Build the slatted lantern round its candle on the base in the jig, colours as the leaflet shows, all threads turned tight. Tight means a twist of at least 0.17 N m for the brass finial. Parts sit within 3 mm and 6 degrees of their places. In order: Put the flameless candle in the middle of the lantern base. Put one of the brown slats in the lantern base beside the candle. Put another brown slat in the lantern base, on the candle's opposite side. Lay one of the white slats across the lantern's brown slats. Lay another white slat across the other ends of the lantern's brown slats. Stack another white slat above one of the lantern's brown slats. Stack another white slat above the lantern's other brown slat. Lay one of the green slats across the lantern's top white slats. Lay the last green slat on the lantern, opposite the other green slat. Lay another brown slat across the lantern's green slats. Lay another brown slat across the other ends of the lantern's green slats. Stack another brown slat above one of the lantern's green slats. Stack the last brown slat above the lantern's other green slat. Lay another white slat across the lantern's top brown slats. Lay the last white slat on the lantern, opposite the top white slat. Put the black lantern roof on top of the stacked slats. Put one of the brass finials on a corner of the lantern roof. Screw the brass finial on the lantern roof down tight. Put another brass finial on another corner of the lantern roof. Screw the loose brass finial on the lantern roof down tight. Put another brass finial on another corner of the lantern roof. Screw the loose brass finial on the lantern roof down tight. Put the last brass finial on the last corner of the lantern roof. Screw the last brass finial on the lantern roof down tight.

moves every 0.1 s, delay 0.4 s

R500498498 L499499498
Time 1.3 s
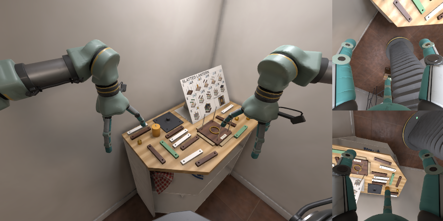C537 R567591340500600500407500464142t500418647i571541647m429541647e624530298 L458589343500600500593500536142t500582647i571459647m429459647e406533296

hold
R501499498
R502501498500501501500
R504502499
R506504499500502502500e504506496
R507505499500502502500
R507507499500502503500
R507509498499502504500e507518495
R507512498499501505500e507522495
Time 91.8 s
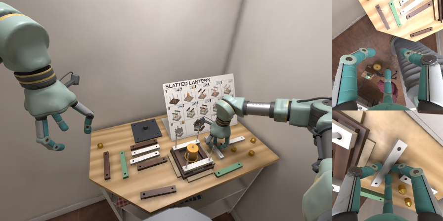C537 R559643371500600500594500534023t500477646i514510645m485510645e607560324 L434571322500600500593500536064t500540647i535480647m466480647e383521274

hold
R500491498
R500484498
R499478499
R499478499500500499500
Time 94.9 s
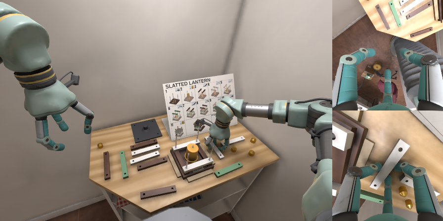C537 R559646371500600500594500534028t500477646i518512645m482511645e607562325 L434571322500600500593500536064t500540647i535480647m466480647e383521274

R495439496
R489436493
R479440489i496497499m505496498
R469446484
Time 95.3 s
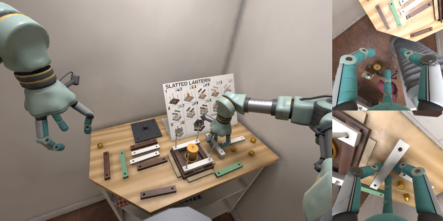C537 R559637371500600500594500534027t500477647i518511645m483511645e607559324 L434571322500600500593500536064t500540647i535480647m466480647e383521274

R459455479
R452464475
R447475472e472485520
R445486471
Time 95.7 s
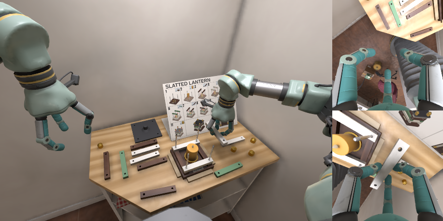C537 R556617369500600500594500534027t500477647i518511645m483511646e609551323 L434571322500600500593500536064t500540647i535480647m466480647e383521274

R447494472
R452501475
R464507480
R478513488
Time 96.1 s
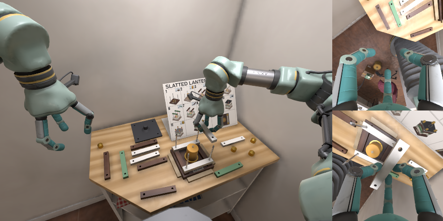C537 R537603360501600500594499534025t500477647i516511645m485511645e601544328 L434571322500600500593500536064t500540647i535480647m466480647e383521274

R490513494
Ri498496499m502495499
hold
hold
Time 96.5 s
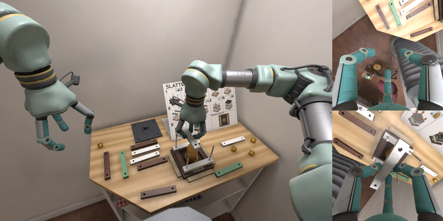C537 R521604351501600500594499534025t500477647i516511645m485511645e590543336 L434571322500600500593500536064t500540647i535480647m466480647e384521274

hold
hold
R498500498
R496500497
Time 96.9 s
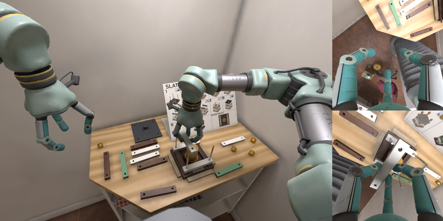C537 R519607351501600500594499534025t500477647i516511645m485511646e588545337 L434571322500600500593500536064t500540647i535480647m466480647e383521274

R494500496501499499500
R493500496i499495499m502495498
R493500496
R494500496
R496501496i497497498m502496498
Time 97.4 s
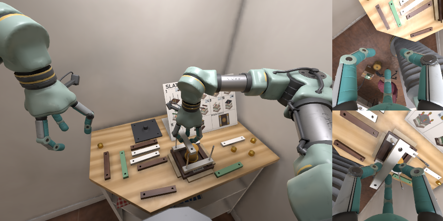C537 R518607351501600500594500534025t500477647i516511645m485511646e587546337 L434571322500600500593500536064t500540647i535480647m466480647e383521274

R498503497
R499505498
R500505499
R500505499
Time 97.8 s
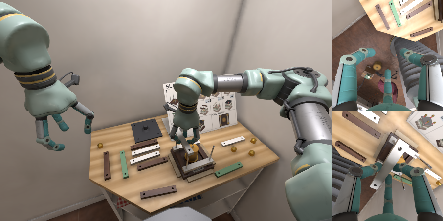C537 R516608350501600501594498535025t500477647i516511646m485511645e585546338 L434571322500600500593500536064t500540647i535480647m466480647e384521274

R500505499
R500505499
R500505499
R500505499
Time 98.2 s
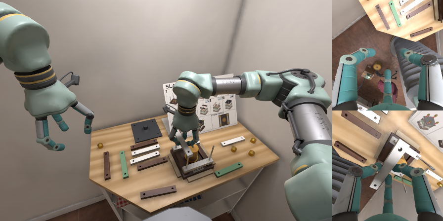C537 R516610349501600501594499535024t500477647i515511645m485511645e584547339 L434571322500600500593500536064t500540647i535480647m466480647e383521274

R499504498
R499501498
hold
hold
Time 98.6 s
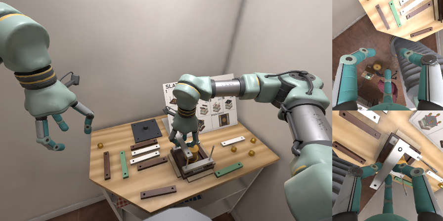C537 R516612349501600501594498535024t500477647i515511645m485511645e584548339 L434571322500600500593500536064t500540647i535480647m466480647e383521274

R500507499500500501500
R500516499500500502500t500506498i499496499
R501528499499500504500
R501533499499500505500
R501534499
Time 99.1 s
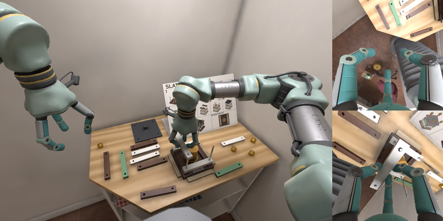C537 R516613349501600501594499535024t500477647i515512645m485511645e584549339 L434571322500600500593500536064t500540647i535480647m466480647e383521274

R501530499
R500523499
R500516499
R500508499500500500500
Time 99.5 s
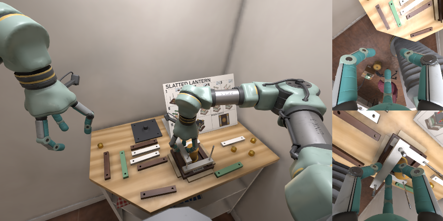C537 R516622349497600499594503535024t500477647i516511645m485511645e586555338 L434571322500600500593500536064t500540647i535480647m466480647e383521274

hold
hold
hold
Rt500505498i499497499m501497499
